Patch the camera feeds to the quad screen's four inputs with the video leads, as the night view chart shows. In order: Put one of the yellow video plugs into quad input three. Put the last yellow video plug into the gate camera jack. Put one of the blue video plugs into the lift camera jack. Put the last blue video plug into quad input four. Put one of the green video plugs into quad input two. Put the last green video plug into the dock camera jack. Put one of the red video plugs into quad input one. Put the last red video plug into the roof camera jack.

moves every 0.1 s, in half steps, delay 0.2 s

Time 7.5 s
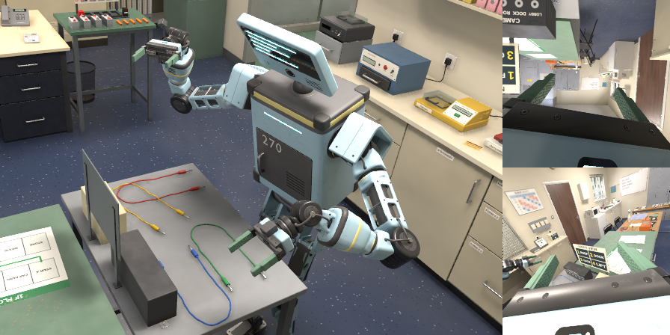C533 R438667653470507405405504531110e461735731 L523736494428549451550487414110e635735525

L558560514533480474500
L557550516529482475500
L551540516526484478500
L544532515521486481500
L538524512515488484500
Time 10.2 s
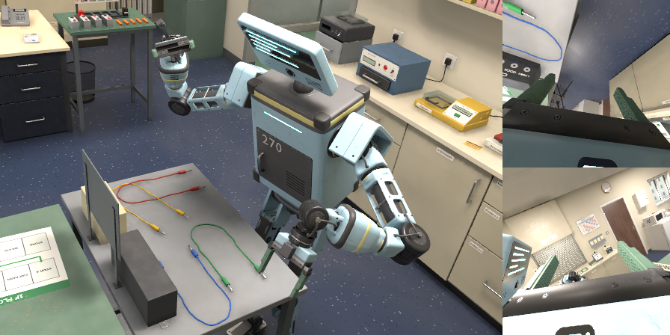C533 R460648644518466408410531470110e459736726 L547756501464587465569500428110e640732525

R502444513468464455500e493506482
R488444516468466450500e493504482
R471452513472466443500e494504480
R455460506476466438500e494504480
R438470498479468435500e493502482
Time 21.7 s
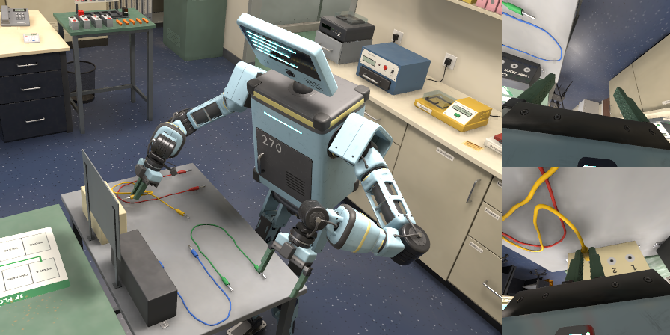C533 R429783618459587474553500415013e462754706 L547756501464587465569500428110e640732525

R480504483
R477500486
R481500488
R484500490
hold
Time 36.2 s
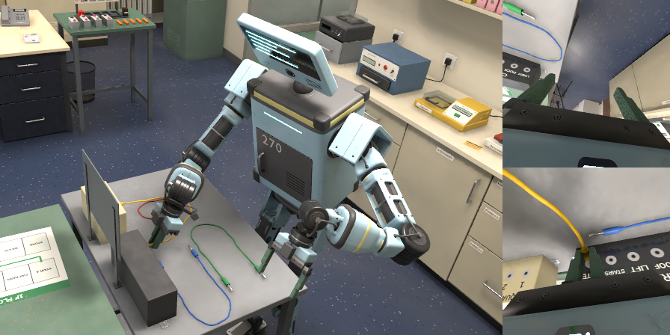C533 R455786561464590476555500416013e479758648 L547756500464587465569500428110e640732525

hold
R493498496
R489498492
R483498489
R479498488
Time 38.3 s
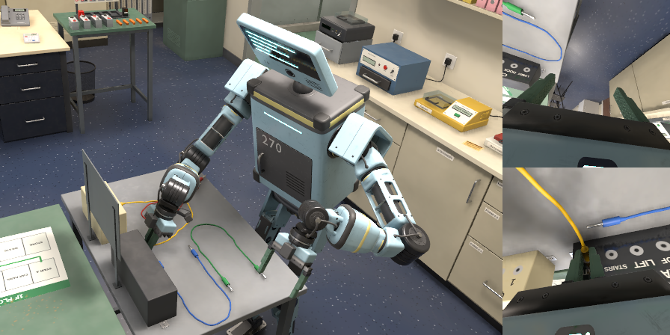C533 R451786558465591477555500416013e478755645 L546756500464587465569500428110e640732525

R501494501 L497500503500500500494
R506480506 L478506517
R513460510 L453510535500502500483
R517438517499502501500 L433514549500506500500
R522416529497504503500 L423512562499506501490
R511450549501510501500e483500520 L418520565500504500500
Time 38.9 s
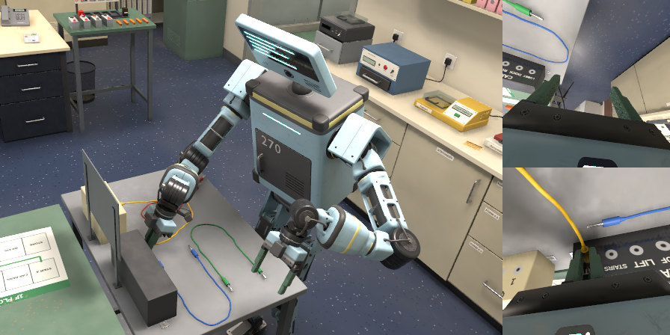C533 R451780559464590476554499416025e477755645 L536758506463587466567500426093e630737524

R488476561503516500500 L409524560501506499489
R473482574500520500500 L408520555500506500500
R469484587499522501500 L412518560500506500490e413518516
R471484591500524503500 L414518564500506500500e413514519
R469484590500524503503e477508556 L412518562501506501490
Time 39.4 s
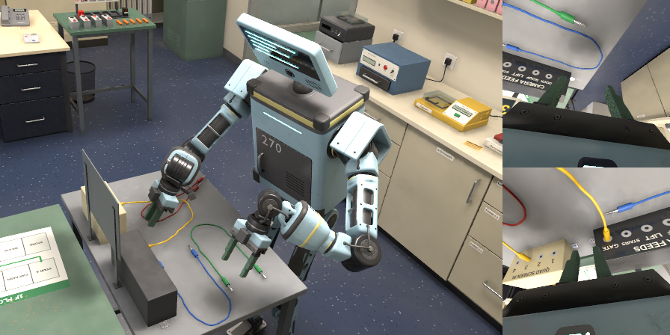C533 R448770577460590481542499409026e473758655 L513764524462587468563500423062e604746527

R465488588500524500500e449482573 L412520560501506501500
R463482590499524501500e427452588 L411516558499506501489
R464484593500524503500e430444590 L411518561500506500500
R466486593501524501500e445448586 L412520562500506500490
R466484590500524500500e459452583 L415518560500506500500
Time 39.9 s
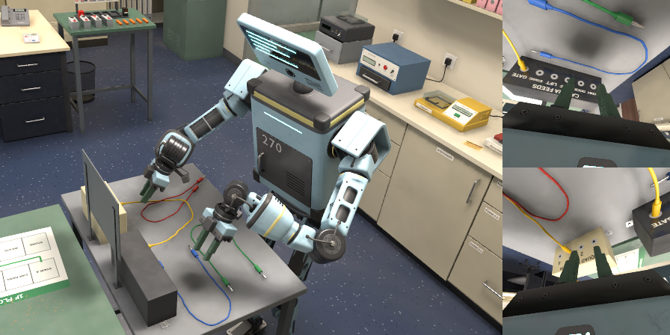C533 R439765602454588490520500402029e459751676 L488769541460587471559500419041e580748536

R466482590499524501500e470458580 L416520555501506501489
R466482590500524503500e480462578 L426528542500506503500
R468484591500524503500e483456578 L441536527499506501494
R466482590500524503500e483440584 L459534508500506500500
R468484591501524501500e486428587 L476536496
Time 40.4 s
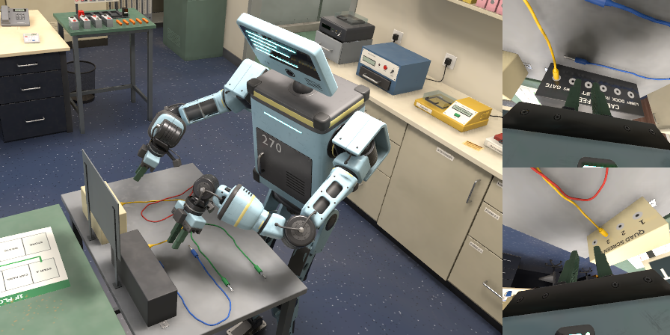C533 R430761627452588501497499400029e451739699 L467776553458587472555500416014e563746548

R469480590500524503500e494424584 L487520493
R471484588500522503500e504440576
R473486577500520500500e510458562
R480490558500516500500
R488492533
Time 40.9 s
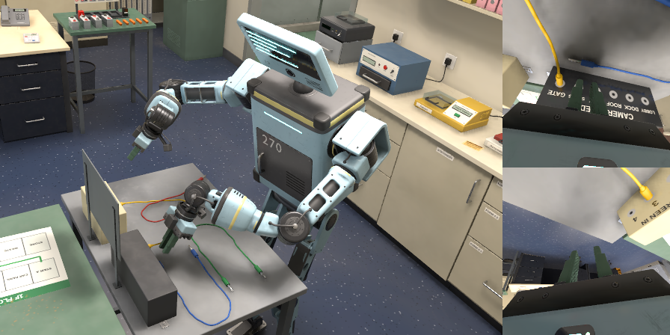C533 R422757650452587512477500403029e450722720 L464781553458587474553500415014e561747550

R496498510
hold
hold
L493514496
L483528492
L479536490
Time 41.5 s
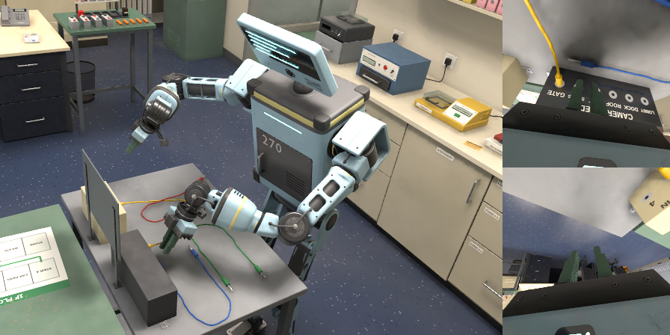C533 R420756654452586513473500404029e451720724 L463781553458587474553500415014e561747550

L477536489
L483536492
L489532495
L493528496
L496524499
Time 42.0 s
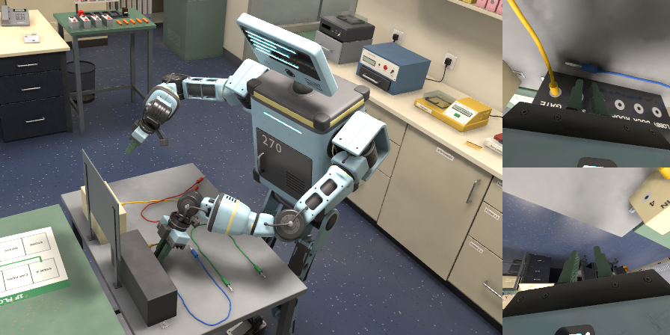C533 R420756654451586513473500404029e451720724 L458791550458587474553500415014e558748555

L499522499
L499518499
L499510499
hold
hold
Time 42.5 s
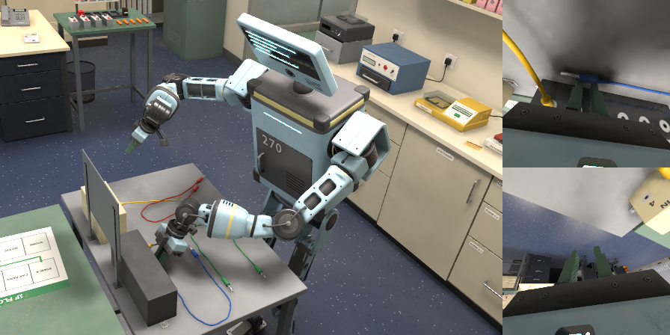C533 R420756654451586513473500404029e451720724 L457797550458587474553500415014e557749556

hold
L510500507
L521500512
L527502515
L527500518
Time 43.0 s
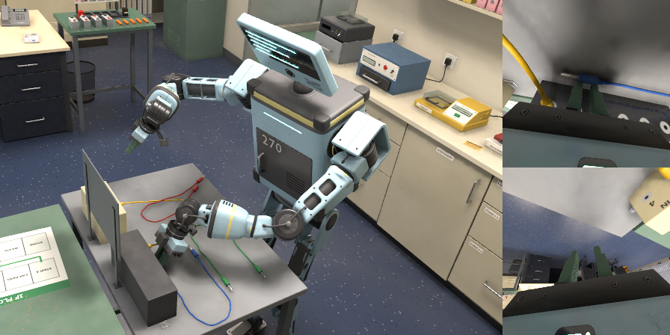C533 R420756654451586513473500404029e451720724 L459797551458587474553500415014e559750555

L529500519
L530500518
L527498515e521508487
L521492512500500500503
L511476508
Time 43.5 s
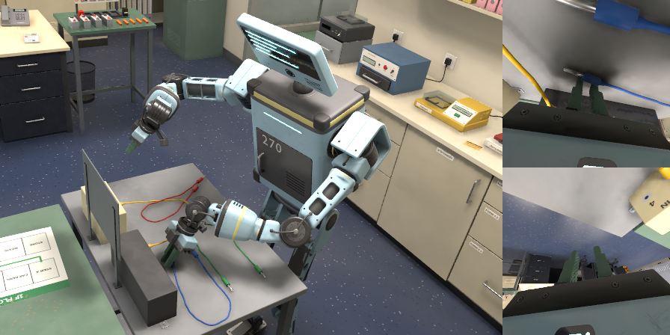C533 R420756654452586513473500404029e451720724 L466796555458587474553500415014e566754553

L501460501500500500514
L497452500
L500456500
L501474501
L500492500
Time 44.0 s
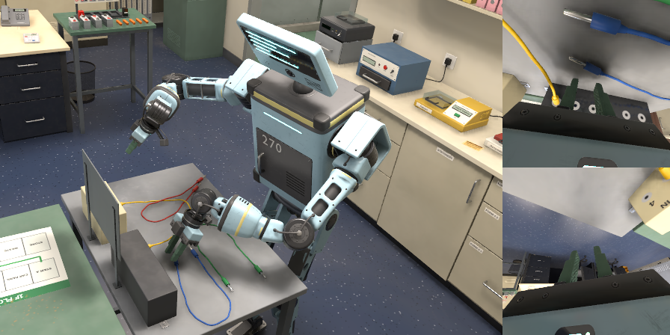C533 R420756654451586513473500404029e451720724 L469788557458587473553500415030e565752551

hold
hold
hold
L500500500500510500500
L501498499501522499500
L501498496501530499500
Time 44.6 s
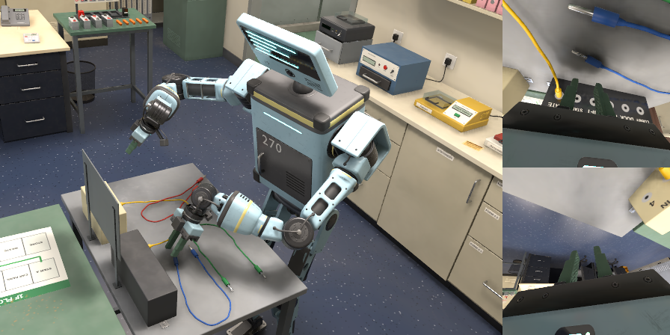C533 R420756654451586513473500404029e451720724 L469786557457587474552500415030e566752550

L500498497501534499500
L501498499500536497500
L503498497500536497500
L501498499501536499500
L503498497500536497500
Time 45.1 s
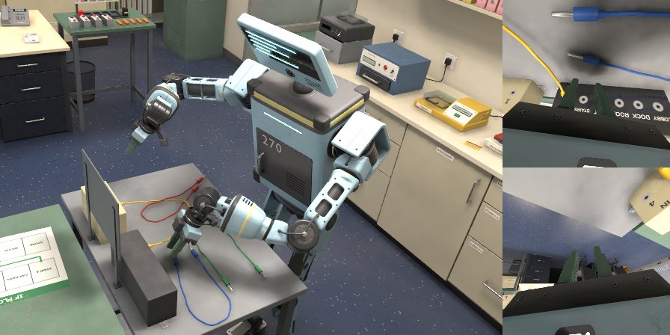C533 R420756654451586513473500404029e451720724 L469785556454588488524500403030e569749545

L503496497500538497500
L503498497500538497500e503480483
L503498497500536497500
L503498497500536497500
L504498499500536497500
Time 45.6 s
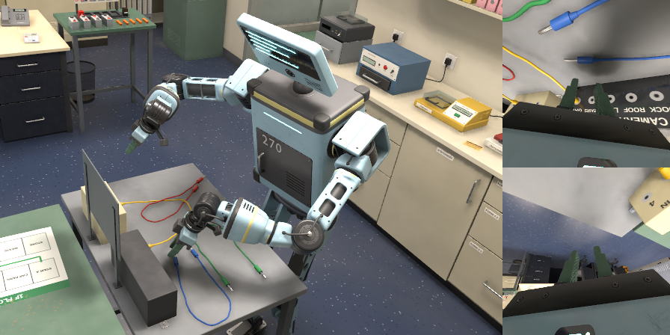C533 R420756654451586513473500404029e451720724 L470785556455589505489500401030e570745540

L504498496500536497500
L504498496499536499500
L504498499499538499500
L504498499497538497500
L506496497497536497500
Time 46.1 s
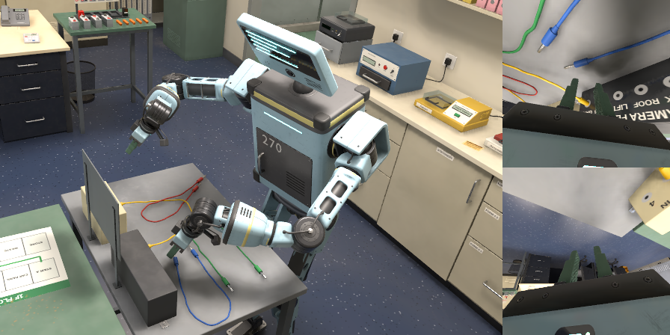C533 R420756654451586513473500404029e451720724 L471784555461590519456500410030e569742539

L506498497499536499500
L504498496499536499500
L506498494497536497500
L507498496497536497500
L506498497499536499500
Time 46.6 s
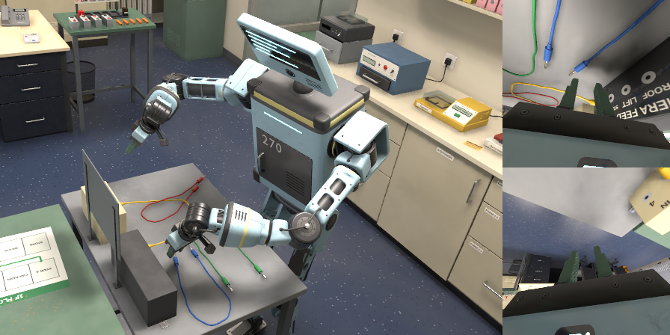C533 R420756654451586513473500404029e451720724 L472783554472591530428500431030e565737539

L506498494499536499500
L506498494496538499500
L506498494496536499500
L506500497499530499500
L504500496499524499500
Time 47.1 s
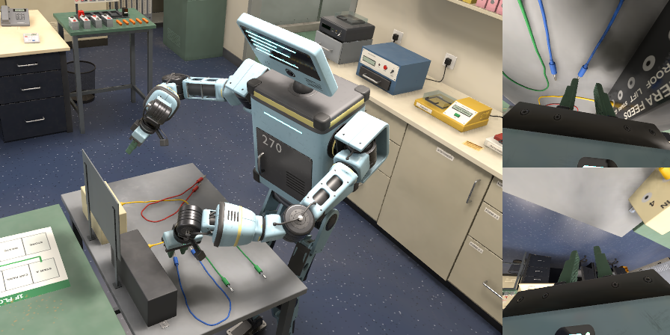C533 R420756654451586513473500404029e451720724 L474783552485592535408500460030e559733542

L503500497497514500500
hold
L501500499500500500500
hold
hold
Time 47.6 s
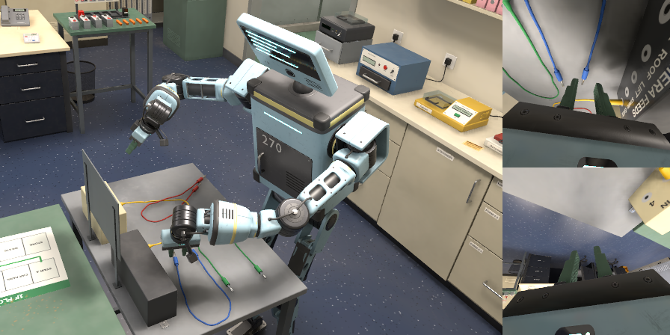C533 R420756654451586513473500404029e451720724 L475783552491593536403500475030e556731543

hold
L499518507
L499538513500502500500
L500550517
L497548517500502500500
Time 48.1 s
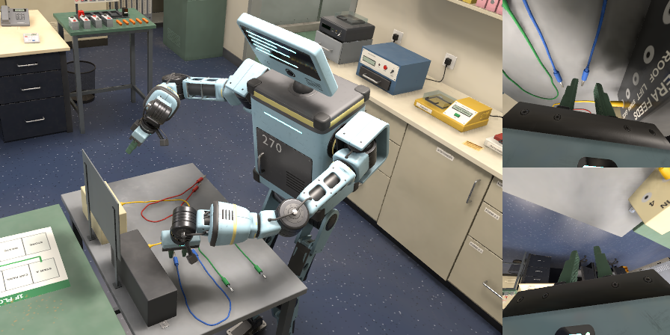C533 R420756654451586513473500404029e451720724 L475787553491593536403500475030e556733545

L496542516
L499534513
L499526510
L499520507
L499510504
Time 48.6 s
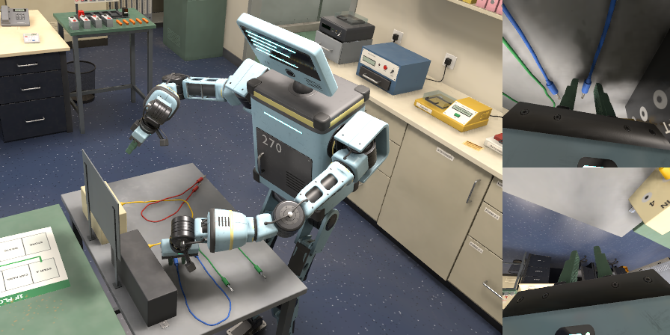C533 R420756654451586513473500404029e451720724 L474797557491593536403500476030e555737549

hold
hold
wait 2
L499504501
L497502503500500500469
L497500503
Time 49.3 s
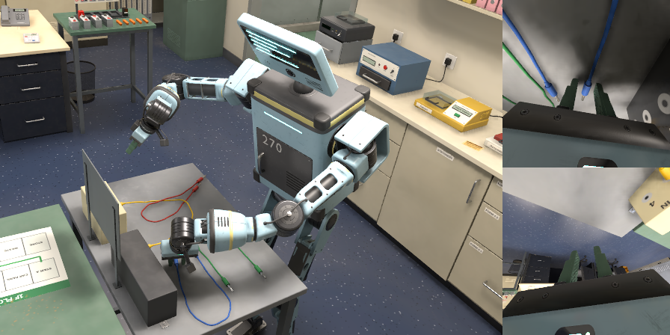C533 R420756654452586513473500404029e451720724 L474797557491593536403500476031e554737549

L500500503
hold
L501498499
L500484500
L500468500500498500500e508486483
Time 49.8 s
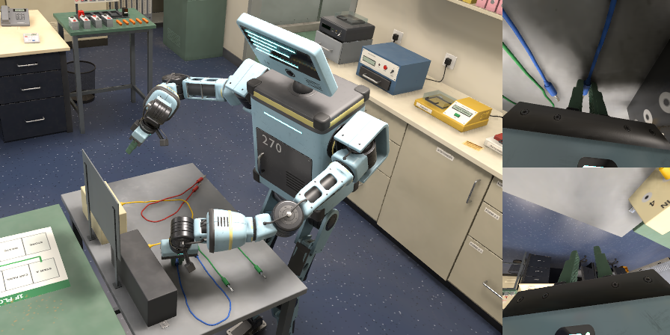C533 R420756654451586513473500404029e451720724 L474797557491593536403500476012e555737549

L500464500500490500500
L503468500501482501500
L504476499501474501500
L504484499500468500500
L503490500501464499500
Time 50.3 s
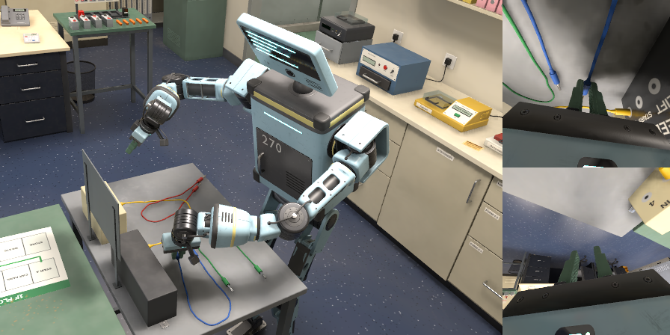C533 R420756654451586513473500404029e451720724 L475789557486593535407500464012e559736543

L504492501501462499500
L506492500500464500500
L504490499501464501500
L506492497501462501500
L507492498500462500500
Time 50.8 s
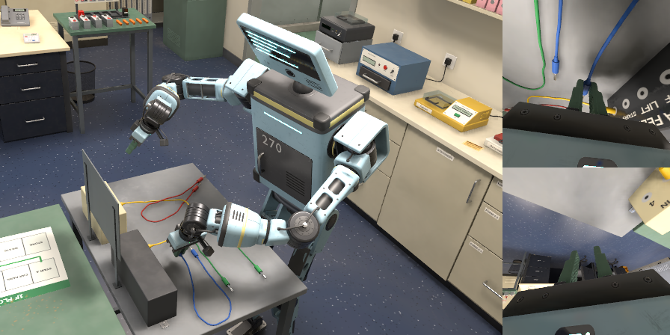C533 R420756654451586513473500404029e451720724 L476787557475593528425500434012e567740539

L506492500501464499500
L506492500501464499500
L506492497500462500500
L506490497500462500500e515502493
L507492498500462500500
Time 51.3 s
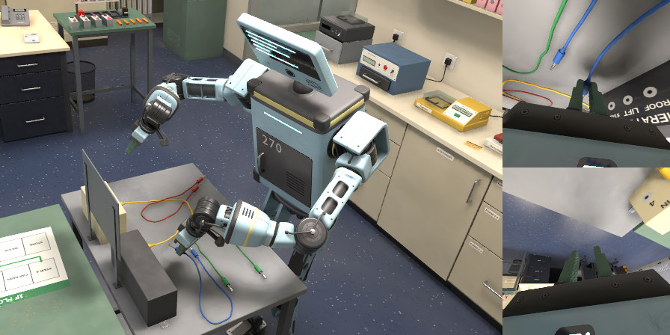C533 R420756654451586513473500404029e451720724 L477784557466592518453500412012e572743537

L507492498500464500500
L508494500500464500500
L507490498500462500500
L507490498500462500500
L507492498500462500500
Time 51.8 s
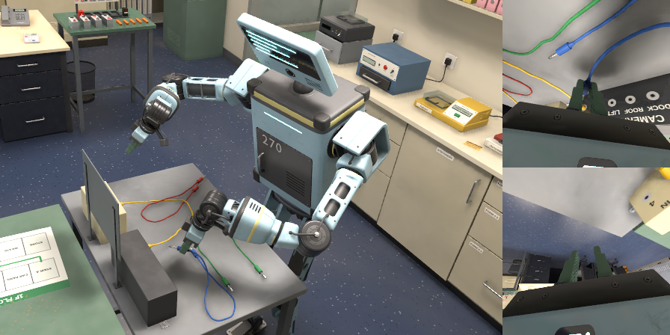C533 R420756654452586513473500404029e451720724 L479782556462592505487500401012e575744537

L506494497500464500500
L503496494500464500500
L497500492500462500500
L490504487500462500500
L483510483500464500500
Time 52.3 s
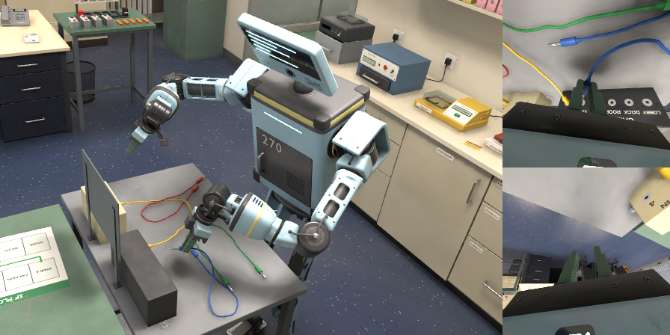C533 R420756654451586513473500404029e451720724 L480780555462592491523500403012e573746539

L480512483500464500500
L481512485500468500500
L486508489500476500500
L491504495500486500500
hold
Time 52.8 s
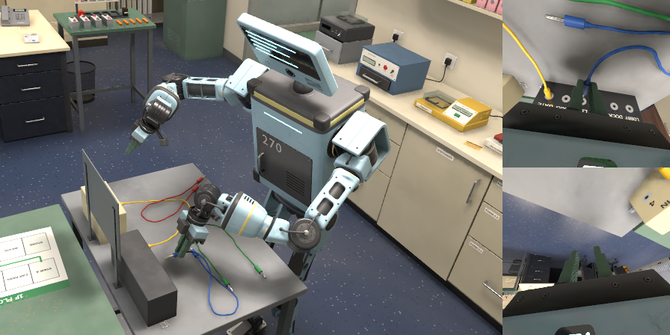C533 R420756654451586513473500404029e451720724 L475783551467592480551500414012e567747544

hold
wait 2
L493508493501500499500
L484514488503500497500
L479514485
L476510485501500499500
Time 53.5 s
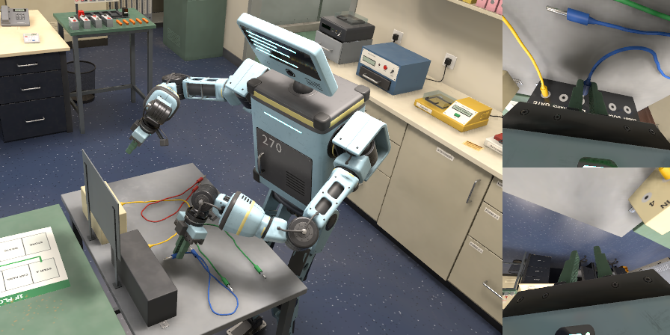C533 R420756654451586513473500404029e451720724 L474784550468593480553500415012e566747546

L476506485
L477500486
L481500488
L483498489
hold
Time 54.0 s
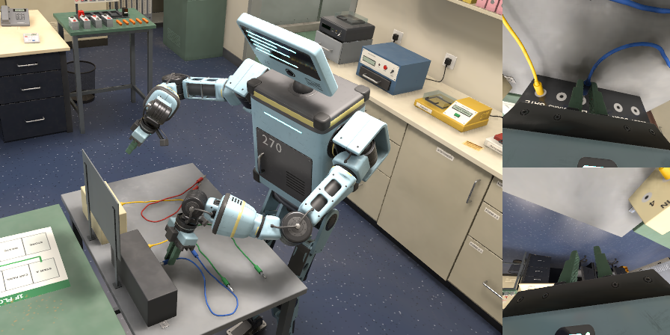C533 R420756654451586513473500404029e451720724 L468786546469593481553500415012e561744548

L496500499
hold
hold
L493500496
L484500490
L477498486
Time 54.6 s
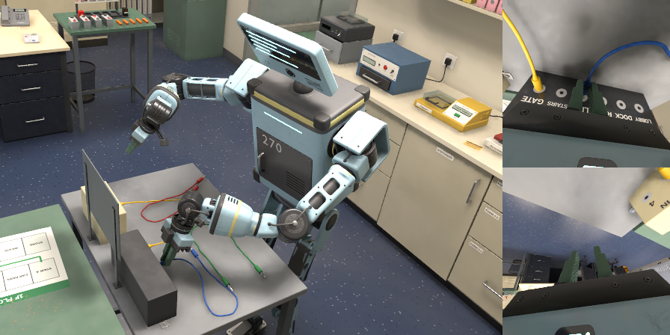C533 R420756654451586513473500404029e451720724 L466786544469593481553500415012e559743549

L473498485
L473498485
L476496485
L481496490
hold
